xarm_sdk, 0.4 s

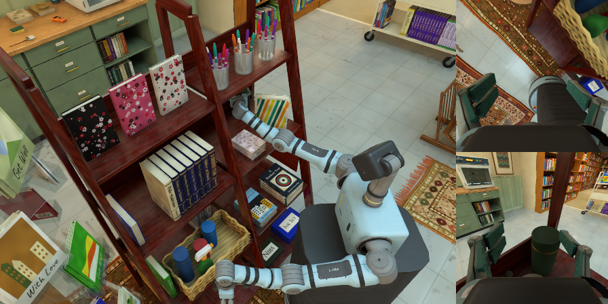R 483 -727 1072, 4 -98 -20, -100 -4 0, 98. L 552 212 789, 0 0 -100, 0 -100 0, 120. Camera 498 671 2076, 3 -69 -72, -100 1 -4
right.set_servo_cartesian([482.6, -727.2, 1071.7, -179.9, -78.6, -87.9])
right.set_gripper_position(696)
left.set_servo_cartesian([552.1, 212.4, 789.1, 179.9, 0.0, 0.1])
left.set_gripper_position(850)

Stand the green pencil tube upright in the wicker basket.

right.set_servo_cartesian([447.1, -767.4, 1041.6, -179.6, -79.7, -90.2])
left.set_servo_cartesian([551.6, 211.8, 789.7, 180.0, 0.0, 0.1])
